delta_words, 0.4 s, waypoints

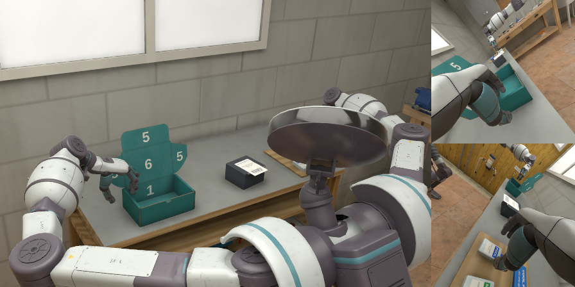R 423 875 1726, -9 99 9, -88 -4 -47, 66, tips 22 15 153, 30 101 155, 6 102 155. L -270 854 1301, 15 98 16, -81 21 -55, 55, tips 21 -21 153, 30 -95 155, 6 -96 155. Base. Camera 1784, 2 45 89, 100 -5 0

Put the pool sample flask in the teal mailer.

R right 2 down 62 near 8 tipaway 0t500500500i500501500m500499500 L right 0 open 1t500500500i500500500m500500500 B500500500
